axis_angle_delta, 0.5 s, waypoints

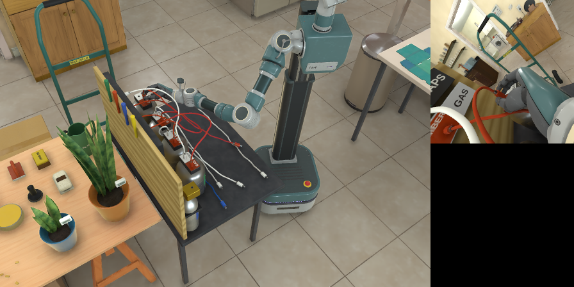R 32 -782 943, 30 -94 -12, -95 -30 -5, 11, tips 14 32 124, 24 58 125, 6 59 125, -10 43 56, -22 42 51. Base. Camera 1500 -564 2334, -64 5 -77, 7 100 1

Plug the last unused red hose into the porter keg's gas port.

position: 0.1 -0.5 -0.6; rotation: 0.66 -0.26 -0.71 0.7; gripper: 0.0; thumb: 0.3 2.2 -0.8; index: -0.2 -1.0 -0.4; middle: 0.0 -0.9 -0.4; ring: 0.0 -0.1 0.0; little: 0.0 0.0 0.0
base: 0.0 0.0 0.0
